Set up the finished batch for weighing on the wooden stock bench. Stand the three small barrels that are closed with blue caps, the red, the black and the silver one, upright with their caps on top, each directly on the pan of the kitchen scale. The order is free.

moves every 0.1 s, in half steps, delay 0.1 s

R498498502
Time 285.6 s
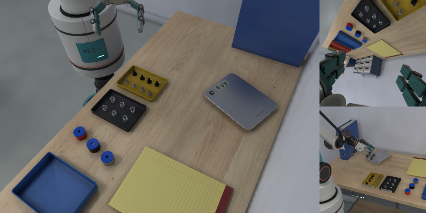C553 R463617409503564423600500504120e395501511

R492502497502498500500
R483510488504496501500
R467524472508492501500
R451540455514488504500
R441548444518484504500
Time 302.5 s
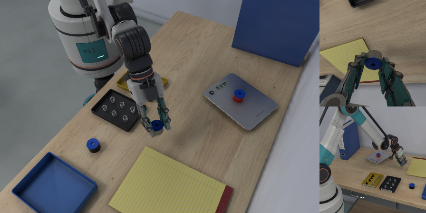C553 R493657352520590462588500548039e438521446

R597496543500484500500
R597496543500484500500
R597494545500484498500
R597494545500482498500
R597494543500482498500
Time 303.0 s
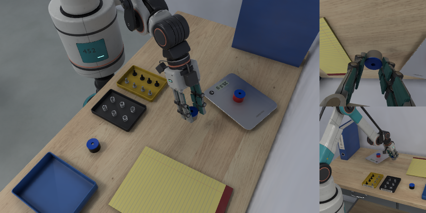C553 R521657364526590465580501561039e449523450

R597494543500484498500
R597496543500484498500
R595496545500484498500
R595494545500484498500
R595496543500484498500
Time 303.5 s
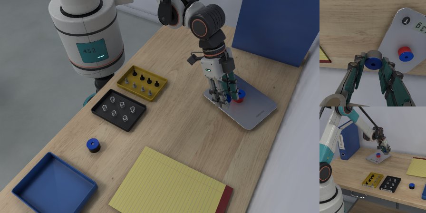C553 R548656376531590470569500572039e459527454

R595500543500484498500
R593506542500484500500
R584510539500486500500
R557514528500490498500
R528516514
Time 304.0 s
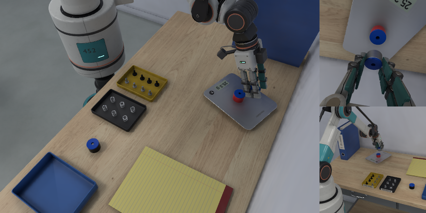C553 R574659387534591475558501581039e471535457

R509510505
hold
hold
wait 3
R496494501
hold
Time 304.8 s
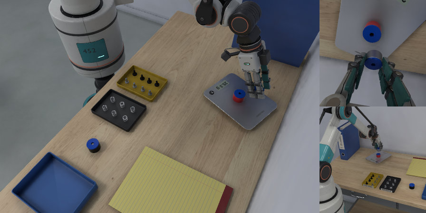C553 R576661388535590475558500582039e474538457

R496496501
hold
hold
R496512501
R496526503
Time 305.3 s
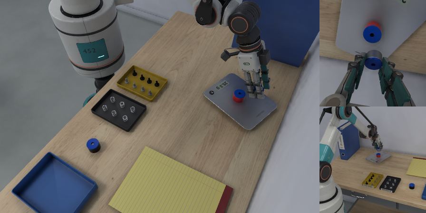C553 R576662388535590475558500582039e474538457

R496534501
R498534502
R498524502
R498510502
R496502501
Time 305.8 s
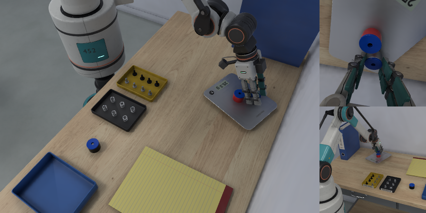C553 R576671388535590475558500582039e477542454

hold
R498496502
hold
hold
hold
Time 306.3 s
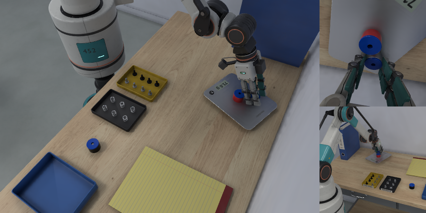C553 R576671388535590475558500582039e477543454

R498496502500500500516
hold
hold
hold
hold
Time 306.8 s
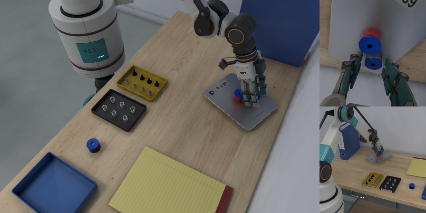C553 R576671388535590475558500582055e477543454

hold
hold
hold
R493482505
R487466508
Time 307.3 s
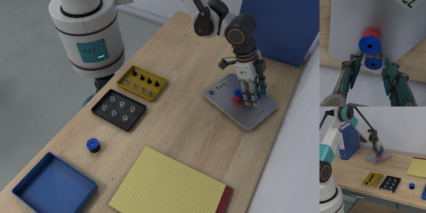C553 R576671388535590475558500582055e477543454

R472444511500502500500
R459432509500506500507
R434440499500510500500
R413456489500514500500
R400472481500516500500
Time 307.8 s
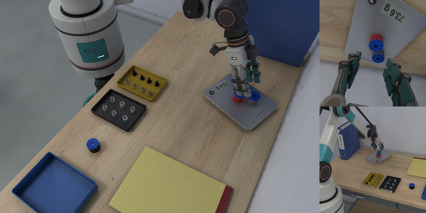C553 R564657389533590474562500578062e468531459

R398484479500516500500
R396490476500516500500
R396494474500516500500
R396496474500516502500
R398496475502518502500
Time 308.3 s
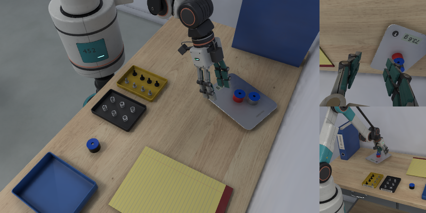C553 R536654382530590469573499568062e455521459

R398496475502518502500
R396498474500516502500
R396498474500516500500
R396498474500516500500
R397498472500516502500
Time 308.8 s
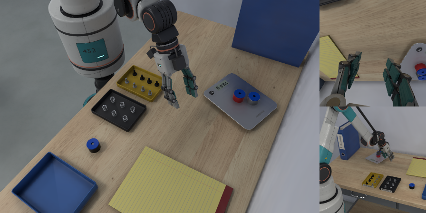C553 R508654375524591466583499556062e443516458

R396498474500516502500
R396498474500518502500
R396498474500518502500
R398498475500516502500
R398498475500516502500
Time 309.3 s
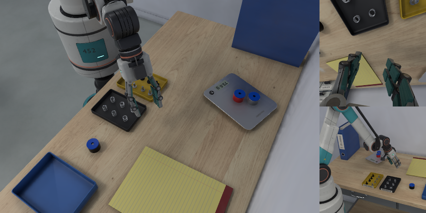C553 R479654367518591462591499542062e433513456

R397498472500516502500
R397500472500516502500
R397502472500518500500
R399504471500518500500
R405512469500516502500
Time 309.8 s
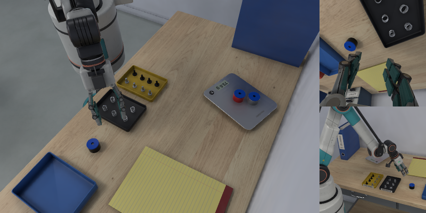C553 R451655359512591461596499527062e423513454

R415518469500514502500
R443522474500508502500
R472520484
R493512493
R498502500
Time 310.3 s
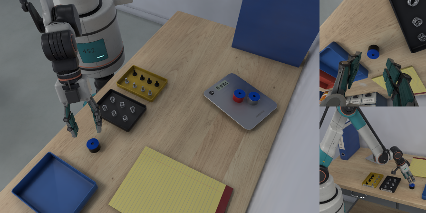C553 R436660353509591460598499520062e417516446

hold
hold
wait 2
R502498502
hold
hold
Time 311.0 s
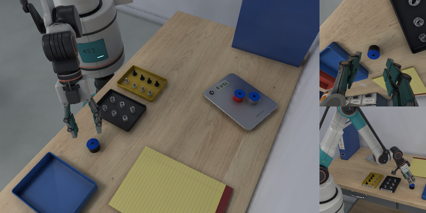C553 R436661353508591460598500520062e418517445

hold
R500506498
R501520492
R502538482
R503550476
R503548480
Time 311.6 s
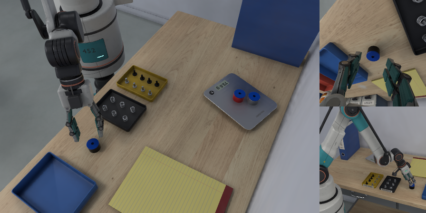C553 R437666351508591460598500520062e419520440

R502536486
R501522492
R501512494
R500506498
hold
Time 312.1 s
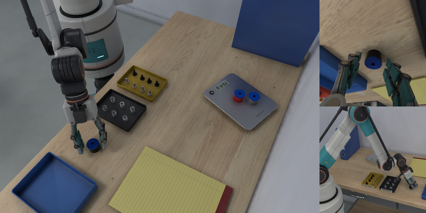C553 R437675346508591460598500520062e421528431

hold
R498496502500500500468
hold
hold
hold
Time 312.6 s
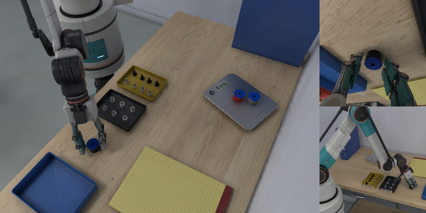C553 R437676346508591460598500520045e421528431

hold
hold
R498482502
R500464502
R511444506500498500500
R527434508500494500500
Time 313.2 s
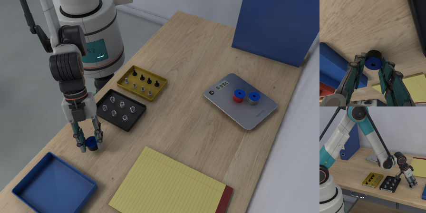C553 R438671346508591460598500520039e420526434

R555440513498490500500
R580456519498486500500
R596472521500482500500
R600482521500482498500
R600488523500482498500
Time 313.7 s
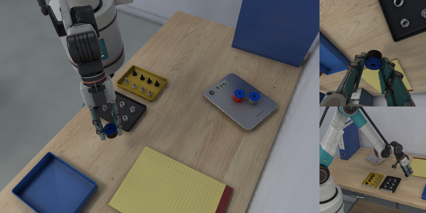C553 R457659350512591462595501532039e425518445

R600490525500482498500
R602494525498482498500
R600496523498482498500
R600494523500482498500
R600494523500482498500
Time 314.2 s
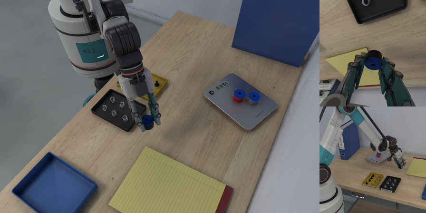C553 R486657356519591464588501547039e435519448

R600496523500482498500
R600496523500482498500
R600494523500482498500
R600494525500482498500
R600494525500482498500
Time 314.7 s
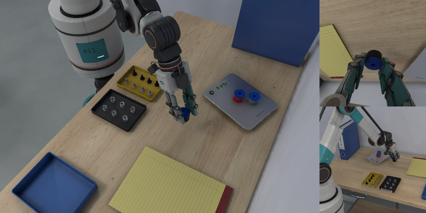C553 R514657362525591468579500561039e446522450

R600496523500482500500
R600496523500482500500
R600496523500482498500
R600496523500482498500
R598500523498482498500
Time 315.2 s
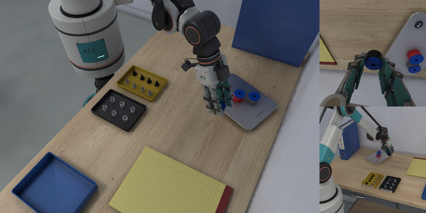C553 R543657369529592473568500574039e457528451

R594506522498482498500
R584512521500484498500
R556516515500490498500
R529516508
R508508503
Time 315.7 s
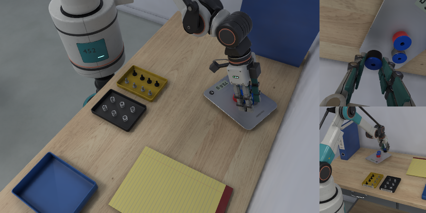C553 R565661373533591476558500582039e468537450

hold
hold
R498496502
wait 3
R496494501
hold
